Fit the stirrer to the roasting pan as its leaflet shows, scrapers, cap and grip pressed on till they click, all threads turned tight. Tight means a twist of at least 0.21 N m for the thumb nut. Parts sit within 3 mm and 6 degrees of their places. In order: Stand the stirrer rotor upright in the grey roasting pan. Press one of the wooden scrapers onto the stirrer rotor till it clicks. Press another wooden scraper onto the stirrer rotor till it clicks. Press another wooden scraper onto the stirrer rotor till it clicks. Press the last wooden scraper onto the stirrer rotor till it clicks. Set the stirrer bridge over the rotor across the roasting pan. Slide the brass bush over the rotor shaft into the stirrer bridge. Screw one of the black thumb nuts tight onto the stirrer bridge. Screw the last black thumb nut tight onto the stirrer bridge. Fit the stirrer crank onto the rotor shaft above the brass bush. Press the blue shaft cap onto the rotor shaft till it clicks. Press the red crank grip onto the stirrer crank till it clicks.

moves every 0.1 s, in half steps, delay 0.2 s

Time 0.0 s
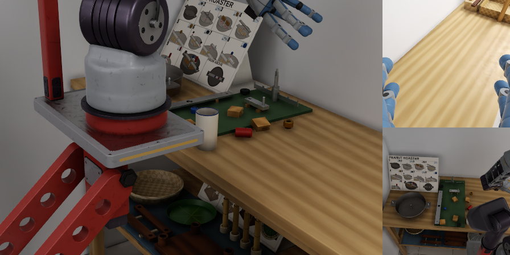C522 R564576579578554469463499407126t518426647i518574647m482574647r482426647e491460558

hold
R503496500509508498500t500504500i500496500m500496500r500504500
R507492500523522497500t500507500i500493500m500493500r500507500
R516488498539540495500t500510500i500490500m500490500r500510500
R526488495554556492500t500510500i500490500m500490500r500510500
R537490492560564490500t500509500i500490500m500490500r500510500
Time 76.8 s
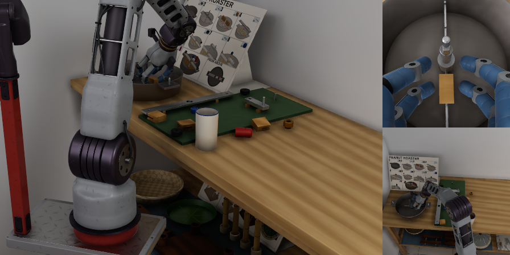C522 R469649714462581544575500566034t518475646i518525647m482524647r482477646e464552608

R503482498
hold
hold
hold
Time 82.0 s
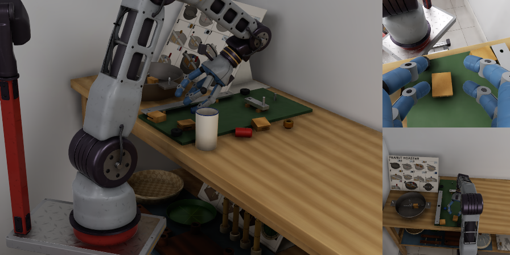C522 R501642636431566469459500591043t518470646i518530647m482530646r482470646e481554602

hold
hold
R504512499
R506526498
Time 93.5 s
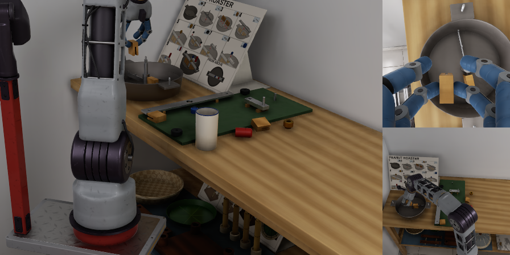C522 R454622716478592533584500554034t518475647i518525646m482514644r482486645e456551605

R513562538502486499500
R514548522500492500500
R509524508
hold
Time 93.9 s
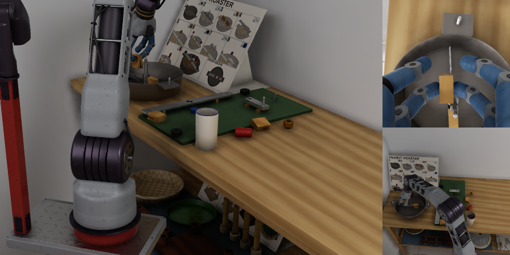C522 R456636728474592531576500565034t518475647i518525646m482514644r482486645e458555618

R499500498502500499500
hold
R500500500
hold
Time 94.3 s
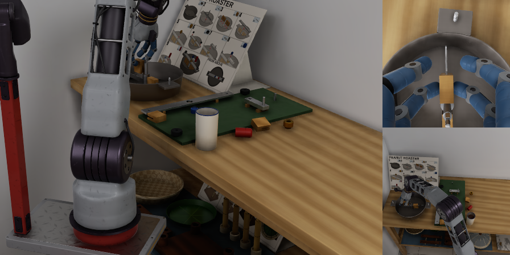C522 R457638728474591531575500566034t518475647i518525646m482514644r482486645e459556618

R500510500499500498500
R502520499
R500524500497500500500
R500524500
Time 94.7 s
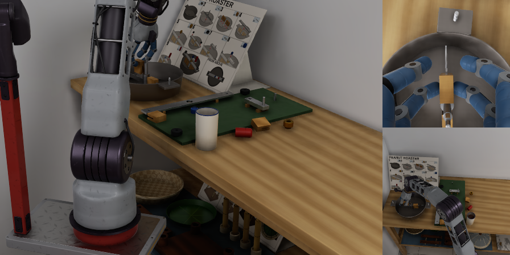C522 R457640728474592530575499566034t518475647i518525646m482514644r482486645e459556619

R500528500
R500528500
R500524500
R500518500
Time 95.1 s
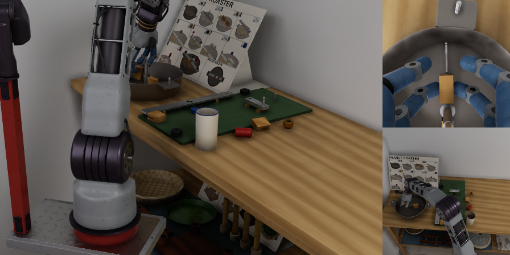C522 R457645728474592529575500566034t518475647i518525646m482514644r482486645e459557621

R500512503
R498508504
R498506501
R500506500
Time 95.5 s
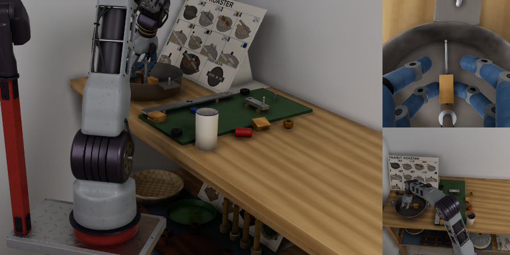C522 R457649728474592529575500566034t518475647i518525646m482514644r482486645e459557622

R502506499
hold
hold
R500504500502500503500
R500500500506500505500
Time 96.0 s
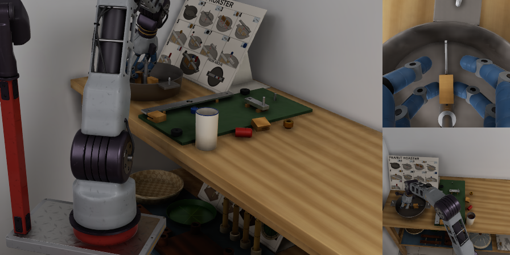C522 R457649728475592529575500566034t518475647i518525646m482514644r482486644e459557622

R500500500508500507500
R500502500506500505500
R502504499505500504500
R500504497
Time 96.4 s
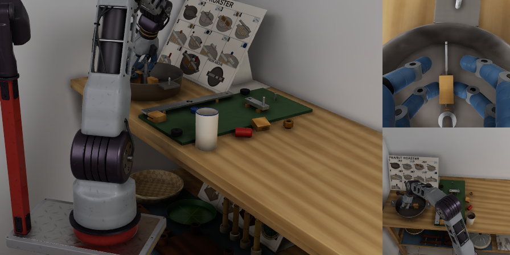C522 R457649729471590533575500566034t518475647i518525646m482514644r482486644e460557621

R502504499
hold
hold
hold
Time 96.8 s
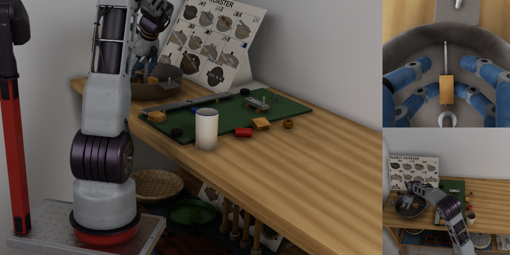C522 R457649728470589535575500566034t518475647i518525646m482514644r482486644e460557620

Rm500509499r500491499
Rm500508498r500492498
Rm500508498r500492498
Rm500510500r500489500
Rm500505503r500495503
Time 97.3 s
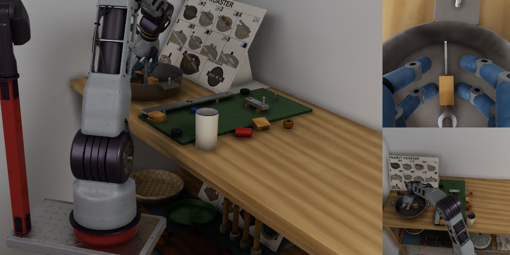C522 R457650728470589535575500566034t518475647i518525646m482521642r482479642e460557621

Rm500501503r500499503
Rm500499503r500502503
hold
hold
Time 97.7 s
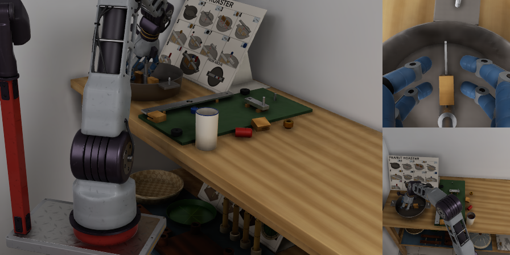C522 R457650728470589535575500566034t518475647i518525646m482525645r482475645e460557621

Rm500499501
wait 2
R499476498t500504500i500497500m500498500r500502500
R502456499t500506500i500496500m500495500r500504500
R504460499i500496500m500495500
R506478498t500506500i500496500m500495500r500504500
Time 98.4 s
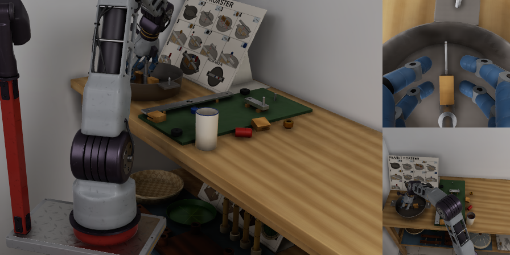C522 R457648728470589534575500566033t518476647i518525646m482524647r482476646e460556620

R503486500t500505500i500496500m500495500r500504500
R500492500t500505500i500496500m500495500r500504500
R500496500t500505500i500496500m500495500r500504500
Rt500505500i500496500m500495500r500504500
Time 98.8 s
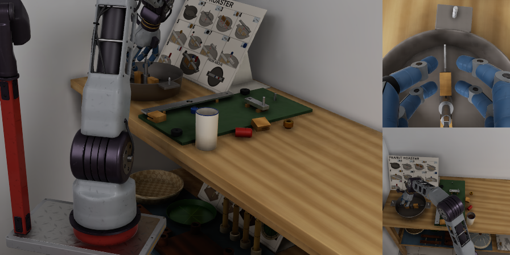C522 R458641728470589535575500566019t518484647i518519646m482518647r482481646e460555618

Rt500505500i500496500m500495500r500504500
Rt500505500i500496500m500495500r500504500
R500504500t500505500i500496500m500495500r500504500
R500506500t500505500i500496500m500495500r500504500
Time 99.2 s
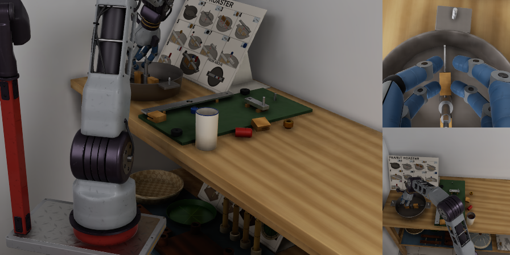C522 R458641728470589535575500566009t518490647i518515646m482513647r482485646e460555618

R500506500i500496500m500495500r500504500
R500506500i500496500m500496500r500504500
R500510500i500495500r500504500
R500512500i500495500r500504500
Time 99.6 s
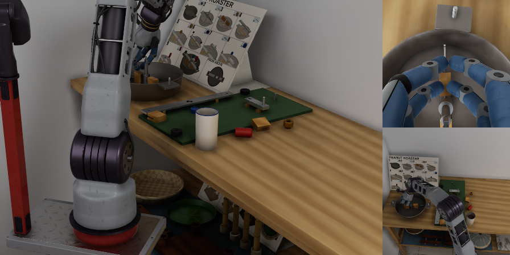C522 R458642728470589535575500566000t518496647i518511647m482506647r482490646e460555618

R498516501i500494500r500505500
R497518502t500504498i500494497m500493497r500505498
R498522501t500504498i500496497m500494497r500504498
R498526501
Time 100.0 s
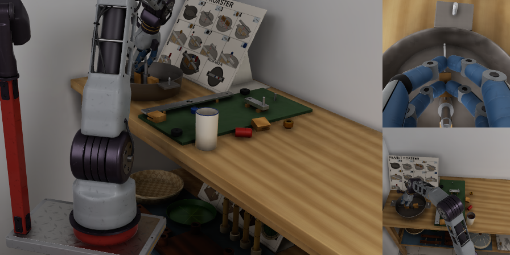C522 R458644728470589535575500566000t518495647i518508648m482506647r482492647e460556618

R498524501t500504498i500495498m500493498r500505498
Rt500504498
R500516500
R499510498
R500502497t500503498
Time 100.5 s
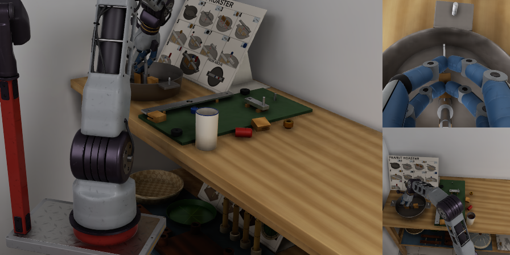C522 R458644728471589535575499566000t518496647i518508647m482505646r482492646e460556619

R500496497i500495498
R500490497
R500486500
R500490500
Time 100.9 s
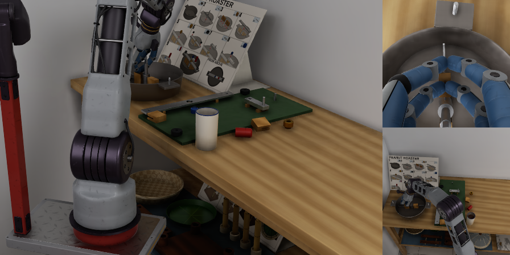C522 R458644728470589534575500566000t518496646i518508647m482504647r482492646e460556619

R500496500
Rm500495498r500505498
Ri500496498
R500496500t500502499
R500478497t500495500i500503499m500503499r500498499
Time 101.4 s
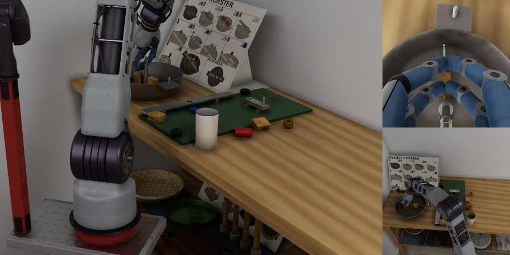C522 R458642728470589535575500566000t518496646i518508647m482504647r482492646e460555618

R502456493t500483500i500515500m500517500r500486500
R506426475501500502500t500476500i500522501m500525500r500479501
R512406456504500505500t500479500i500520501m500523500r500480501
R518408431505500504500t500489500i500511500r500488500
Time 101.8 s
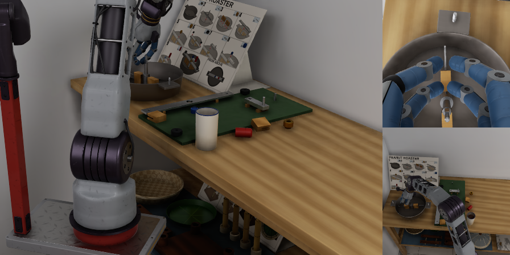C522 R459635727470589535575500566014t518485646i518515646m482512646r482485646e459555616

R523426412505500504500m500506500
R527442399504500505500
R529460393504500505500t500501500m500500501
R529478385504500505500m500499500
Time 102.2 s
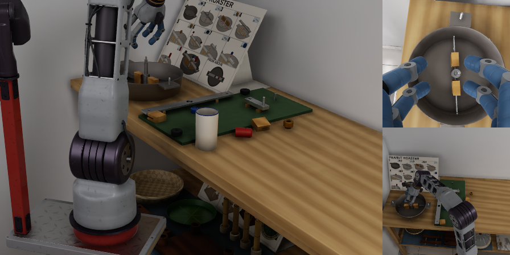C522 R463616711467586539576499565045t518469647i518530647m482530647r482470646e458549599

R530492381504500505500m500499500
R532506383504500505500r500501500
R530518384504500505500
R530532387504500505500
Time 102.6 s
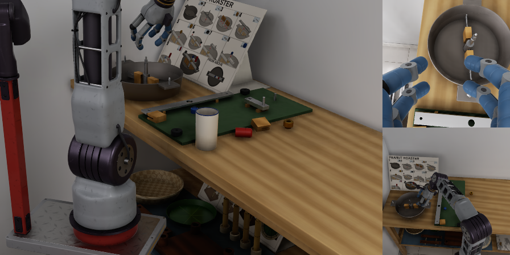C522 R470612682464583543576500565044t518470647i518530647m482530647r482469646e449547572

R529546393502500503500
R528566401502500503500
R525580413502500503500
R519588435501500502500
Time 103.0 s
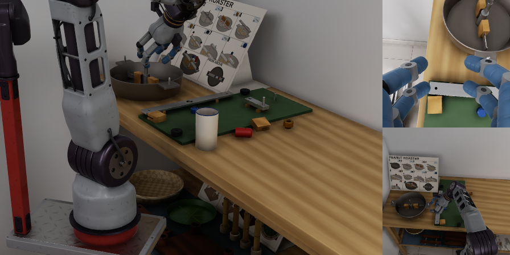C522 R476619662461580546576500565044t518470647i518530647m482530647r482470646e441548563

R512588456501500502500
R507576477
R503556490
R500528497
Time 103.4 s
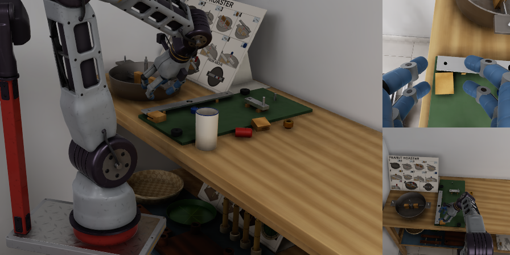C522 R479639649459577549576500565044t518470647i518530647m482530647r482470646e438548566

R502508499
hold
hold
R500514497508498507500
R501530494512498513500
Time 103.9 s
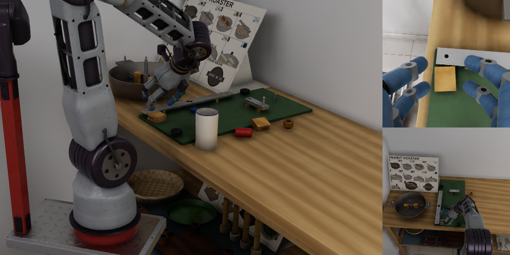C522 R480643648460578548576500565044t518470647i518530647m482530647r482470646e440548567

R500534497510498510500
R499532498
R500526500
R500518500
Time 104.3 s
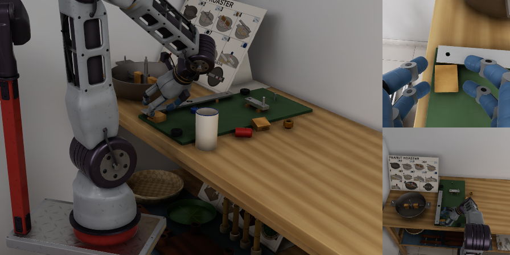C522 R479649648454572553575500566044t518470647i518530647m482530647r482470646e446547572

hold
R500502500
hold
hold
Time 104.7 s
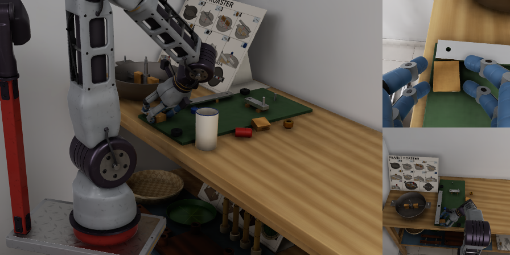C522 R479652648454572553575500566044t518470647i518530647m482530647r482470646e447547574

Rm500490501r500510501
Rm500482495r500518495
Rm500482495r500518495
Rm500482494r500518494
Rm500482494r500518494
hold
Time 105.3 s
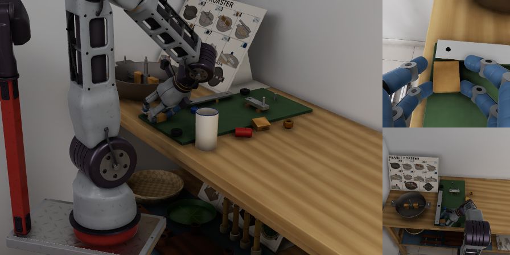C522 R479652648454572552575500566044t518470647i518530647m482524646r482477646e447547574

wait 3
R500490500
R503480500496500495500
R517468502480494477500
R531462504465486457500
R543468507460484447500
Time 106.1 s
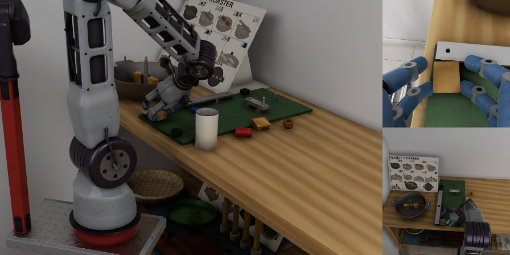C522 R480650648455573552575500566044t518470647i518530647m482524646r482477646e445547572

R550480510462486446500
R553488510463486448500
R554494509461486449500
R554500509461486449500
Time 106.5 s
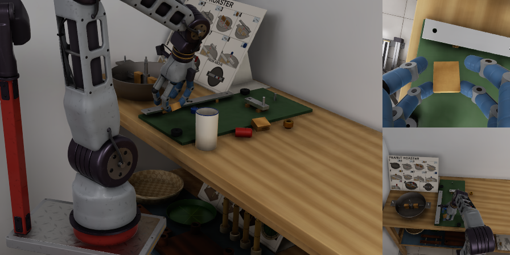C522 R489644648482595524566494575044t518470647i518530647m482524646r482477646e443547567

R553506507461486449500
R555512506460486447500
R552520506459486446500
R544530505460486447500
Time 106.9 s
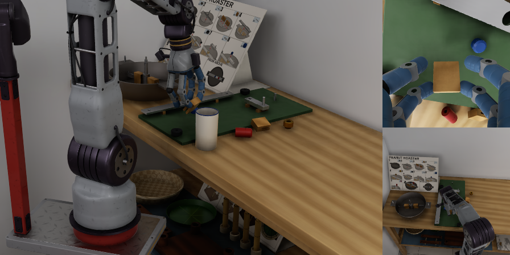C522 R502644649519598496555493583044t518470647i518530647m482524646r482477646e450547574

R532536503464486452500
R518534501477492470500
R504526499490496487500
R500512497
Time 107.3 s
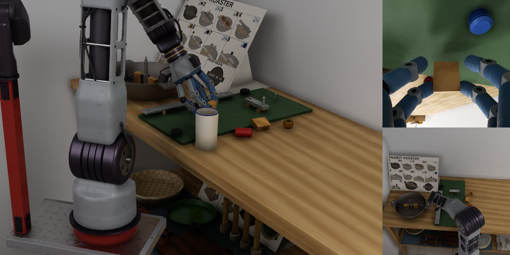C522 R514650650558577473543500590044t518470647i518530647m482524646r482477646e456548593

R500504497499500498500
hold
hold
hold
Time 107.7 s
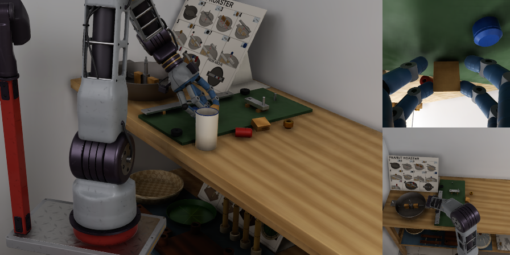C522 R514652650561574472542500591044t518470647i518530647m482524646r482477646e456548594

hold
Rm500513500r500487500
hold
Rm500513500
Rm500509500r500490500
Rm500502500r500498500
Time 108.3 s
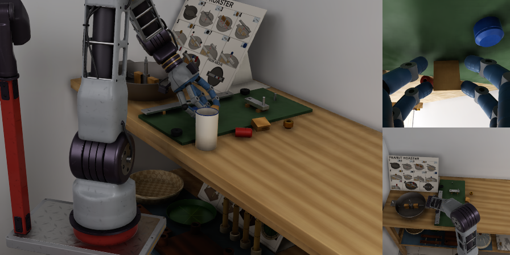C522 R514652650561574472542500591044t518470647i518530647m482533646r482468646e456548594

Rm500498500r500501500
Rr500503501
hold
hold
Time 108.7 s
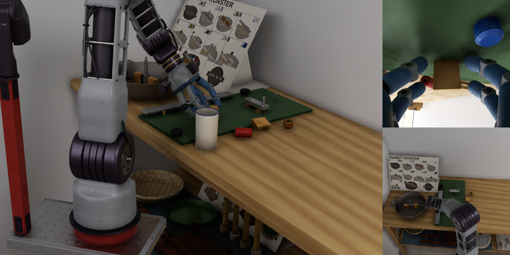C522 R514652650561574472542500591044t518470647i518530647m482536646r482464646e456548594

R500492500t500499500m500497500r500503500
R500480500501502502500t500501500i500498500m500498500
R503462500514516505500t500505499i500493499m500493499r500507499
R506450501527532509500t500499500i500501500m500497500r500503500
R508454501539546515500t500498500i500502500r500501500
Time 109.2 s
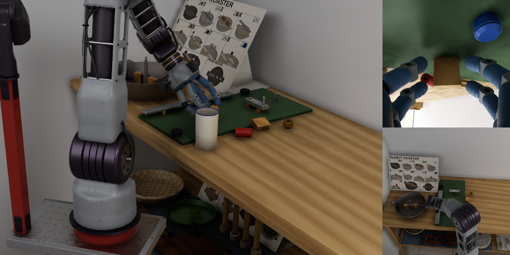C522 R514650650560575472543500590044t518470647i518530647m482533646r482467647e456548593

R512464499549556518500
R514472499555562519500
R514476499555562519500
R514484499553562520500
